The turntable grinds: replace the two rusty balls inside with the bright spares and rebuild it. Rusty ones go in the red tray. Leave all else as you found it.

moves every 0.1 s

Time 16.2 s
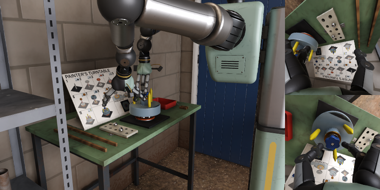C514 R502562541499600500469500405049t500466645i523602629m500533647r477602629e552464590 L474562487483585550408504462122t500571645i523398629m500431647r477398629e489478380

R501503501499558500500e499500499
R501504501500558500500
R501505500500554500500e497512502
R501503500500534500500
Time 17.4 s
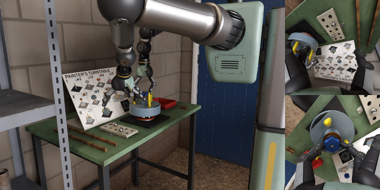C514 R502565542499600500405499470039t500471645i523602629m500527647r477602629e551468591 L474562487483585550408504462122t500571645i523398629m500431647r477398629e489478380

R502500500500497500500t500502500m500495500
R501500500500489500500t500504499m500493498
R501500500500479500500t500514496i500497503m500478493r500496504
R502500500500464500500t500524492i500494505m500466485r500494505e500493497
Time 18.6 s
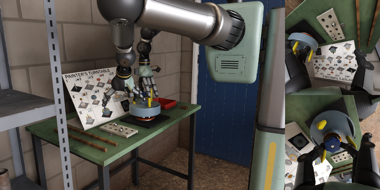C514 R502566541499600499550500413033t500474644i523585642m500525646r477589640e551457586 L474562487483585550408504462122t500571645i523398629m500431647r477398629e489478380

R503499501500444500500
R503499501500444501500e500488491
R503499502500444501500r500496502
R502499502500444500500e499496496
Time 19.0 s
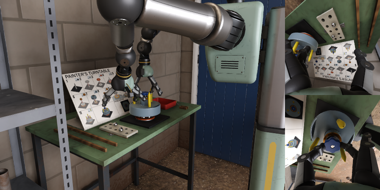C514 R502566541499600499599501490033t500473645i523585643m500525646r477584643e552452582 L474562487483585550408504462122t500571645i523398629m500431647r477398629e489478380

R502499502501444500500r500496502
R502499502500445501500e499500499
R502499502500444501500r500497501e500503502
R501499502500444501500
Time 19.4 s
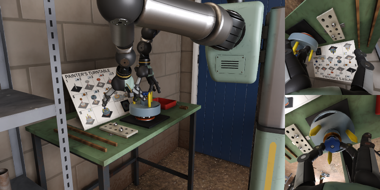C514 R502566541499600499574501567033t500473644i523585643m500525646r477580644e552451582 L474562487483585550408504462122t500571645i523398629m500431647r477398629e489477380

R501499502500444500500r500497501e499502500
R501499502500444500500
R501499502500444501500e499502501
R501499502500445501500
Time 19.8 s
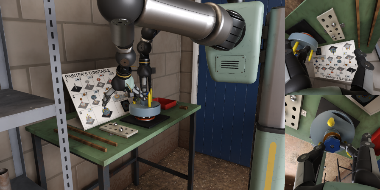C514 R502565541500600499499501600033t500473645i523585643m500524646r477578645e551451582 L474562487483585550408504462122t500571645i523398629m500431647r477398629e489477380

R500499502500444501500
R500499502500444501500
R500499501500448500500
R500499501500468500500
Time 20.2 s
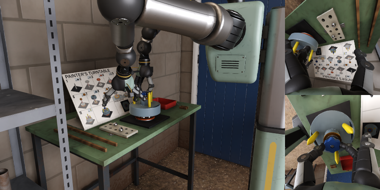C514 R502565542500600500430500571033t500473645i523585643m500524646r477578645e551447578 L474562487483585550408504462122t500571645i523398629m500431647r477398629e489477380

hold
R500499501500498501500
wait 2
R501498501t500520493i500503498m500470488
Rt500507498i500501499m500489497
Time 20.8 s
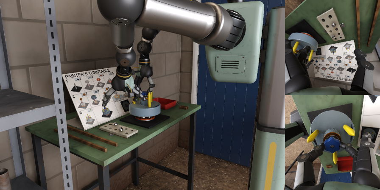C514 R502565542499600500426500567033t500473645i523585643m500524646r477578645e552447578 L474562487483585550408504462122t500571645i523398629m500431647r477398629e489477380

R501497501t500499500i500501500m500500501
R501495501m500501500
R501494501i500502499
R501493500500504500500t500500499m500501499
